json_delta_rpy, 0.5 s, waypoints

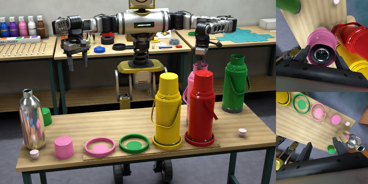R 491 -381 410, 1 0 -100, 59 -81 0, 68. L 425 244 331, 2 -1 -100, 87 -49 2, 75. Base. Camera 2063 -329 973, -90 13 -41, 15 99 -1

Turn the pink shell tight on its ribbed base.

{"right": {"position": {"x": 2.3, "y": 0.8, "z": -0.8}, "rotation": {"roll": 0.0, "pitch": -0.3, "yaw": 0.1}}, "left": {"position": {"x": 1.4, "y": 0.7, "z": 0.9}, "rotation": {"roll": -0.1, "pitch": -0.5, "yaw": -6.1}, "grip": 0.59}, "base": {"forward": -0.5, "left": 0.0, "turn_left": 0.0}}
